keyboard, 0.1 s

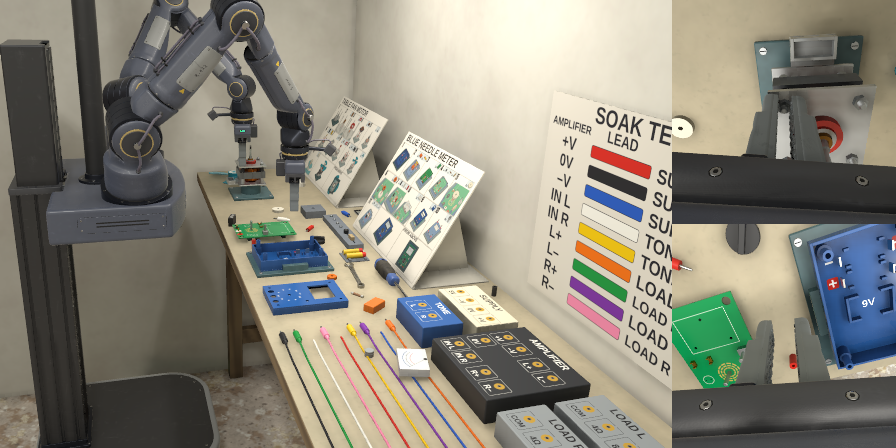R -86 531 1627, 0 100 0, 8 0 -100, 16. L -266 531 2032, 0 100 1, -15 -1 99, 9. Base. Camera 646, 1 34 94, 100 -3 0

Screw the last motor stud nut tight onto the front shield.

L> z15
